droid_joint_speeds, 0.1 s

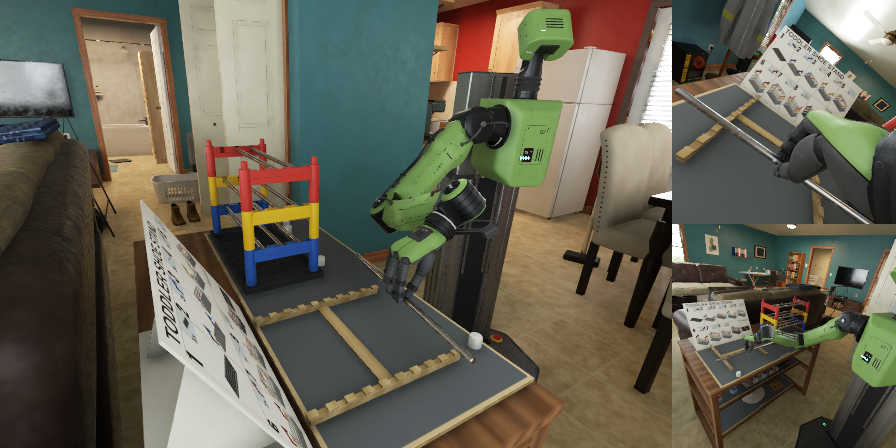R joints 11 46 112 -107 69, 460 -485 82, 5 -19 -98, 32 -93 20, 6, tips 16 37 125, 20 59 127, 5 58 126, -10 40 66. Torso joints 587. Base. Camera 1027 -725 441, -92 17 -34, 17 99 3

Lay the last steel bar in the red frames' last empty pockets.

[0.62, 0.16, -0.49, -0.11, -0.48, 1.00, 0.000, 0.000, 0.000, 0.000, 0.000, 0.000, 0.000, 0.000, 0.000, 0.000, 0.000, 0.000, 0.000, 0.000, 0.000, 0.00]
